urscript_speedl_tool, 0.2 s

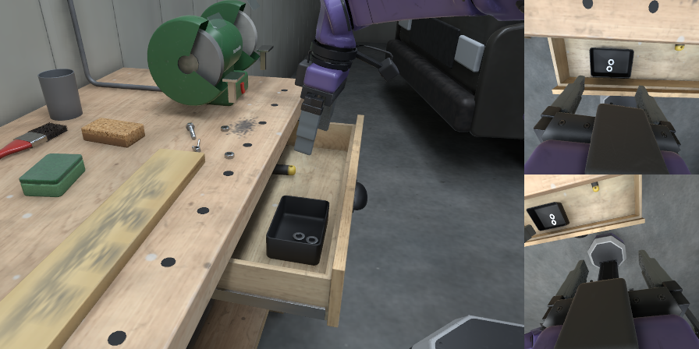R 229 129 915, 0 100 0, 25 0 97, 94. L 85 286 650, -16 99 7, 38 0 92, 94. Camera 516, 0 49 87, 100 1 0

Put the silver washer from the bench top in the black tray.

halt
